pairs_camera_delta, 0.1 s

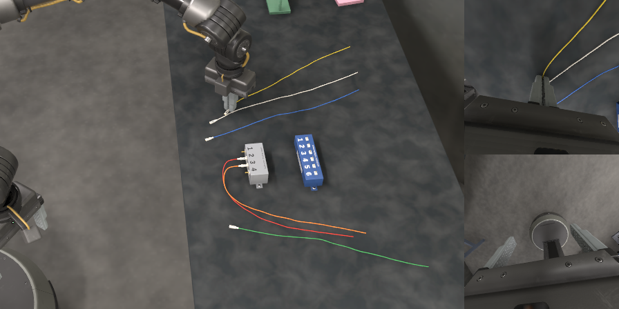R -376 163 1208, -2 63 77, -51 66 -55, 110. L -4 -120 1666, 0 61 79, 87 39 -30, 3. Camera 1229, 2 -63 -78

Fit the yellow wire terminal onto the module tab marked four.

R: position x=+0 y=+0 z=+0 | L: position x=-1 y=-1 z=+0 rotation rx=+0.1 ry=-0.6 rz=-0.5 grip=-3
